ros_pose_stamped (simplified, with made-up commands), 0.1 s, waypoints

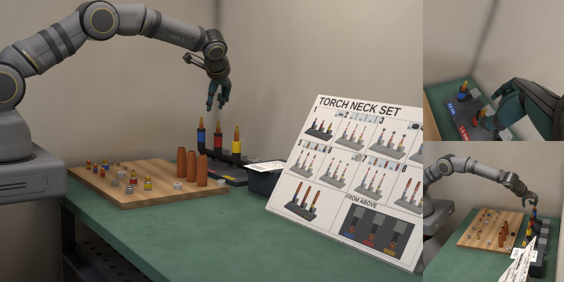R 664 93 204, -11 29 -95, 93 37 1, 26, tips 13 12 105, 13 66 105, 6 37 62. Base. Camera -169 -1265 396, 51 84 -18, 86 -52 1
pose: {position: {x: 0.6639, y: 0.0935, z: 0.2036}, orientation: {x: -0.552, y: -0.819, z: -0.089, w: 0.127}}
gripper: {position: 0.0265}
thumb: {thumb_x: 0.0127, thumb_y: 0.0121, thumb_z: 0.1048}
index: {index_x: 0.0127, index_y: 0.0657, index_z: 0.1051}
middle: {middle_x: 0.0055, middle_y: 0.0365, middle_z: 0.0620}
base: {forward: 0.0000, left: 0.0000, turn_left: 0.000}

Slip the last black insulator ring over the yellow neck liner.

pose: {position: {x: 0.6434, y: 0.0871, z: 0.1904}, orientation: {x: -0.469, y: -0.865, z: -0.084, w: 0.159}}
gripper: {position: 0.0270}
thumb: {thumb_x: 0.0128, thumb_y: 0.0117, thumb_z: 0.1048}
index: {index_x: 0.0127, index_y: 0.0658, index_z: 0.1051}
middle: {middle_x: 0.0055, middle_y: 0.0368, middle_z: 0.0620}
